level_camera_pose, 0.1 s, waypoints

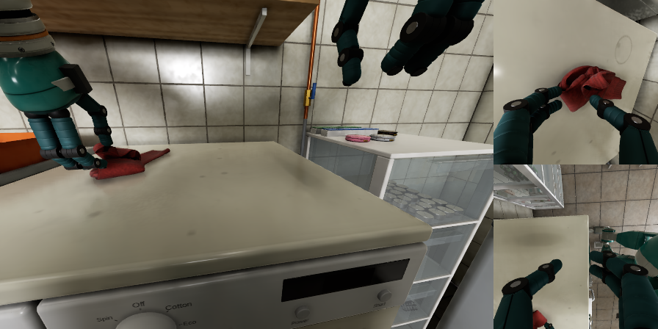R 124 -45 180, 0 100 1, 17 0 -99, 40, tips 0 -29 146, 12 28 146, -12 28 146. L -259 64 281, -9 87 48, -17 -49 86, 40, tips 0 29 145, 12 -28 146, -12 -28 147. Base. Head -10 18. Camera 120, 0 31 95, 100 0 0
R531489295500600501517500401040t500500500i500500500m500500500 L435516320491587548483451586040t500500500i500500500m500500500 B500500500 E500500

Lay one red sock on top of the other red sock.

R531489295500600501517500401041 L435515319492587549484450585041t500501500i500499500 E502497
